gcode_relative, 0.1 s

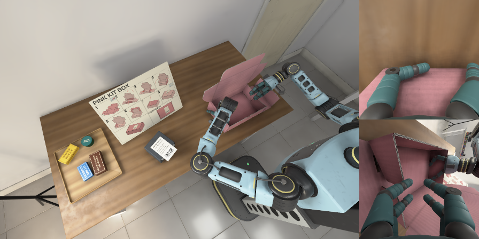R 470 -106 100, 0 81 -58, -2 58 81, 20, tips 19 -20 132, 19 17 131, -19 17 131, -19 -21 132. L 447 133 9, 2 -3 -100, 100 1 2, 65, tips 19 91 116, 19 10 115, -19 3 119, -19 91 116. Base. Camera 225 535 898, 36 -21 -91, -48 -88 1

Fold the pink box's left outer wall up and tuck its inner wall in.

T1 G91 G1 X-0.2 Y1.9 Z8.6 A0.0 B0.0 C0.0 S32.2
T1 M100 (thumb) 0.1 0.9 0.9
T1 M100 (ring) 0.0 1.1 -0.1
T2 G91 G1 X0.2 Y0.7 Z0.1 A0.7 B0.1 C-0.2 S64.7
T2 M100 (ring) 0.0 -2.1 2.3
